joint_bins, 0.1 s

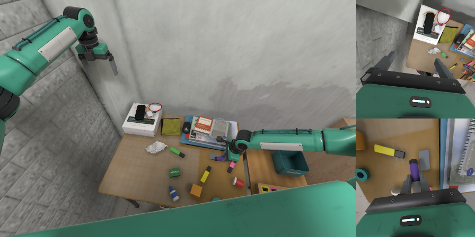R joints 56 61 -102 105 62 -45 -19, 439 -317 89, 6 18 -98, 95 -30 0, 23. L joints 87 26 -75 56 79 -100 18, 772 247 474, 1 1 -100, -20 -98 -1, 110. Torso joints 813. Base. Head -8 50. Camera 132 -12 858, 63 -9 -77, -15 -99 0

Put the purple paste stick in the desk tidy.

132 133 122 132 123 117 134 32 128 128 128 128 128 128 128 255 128 128 128 128 128 128
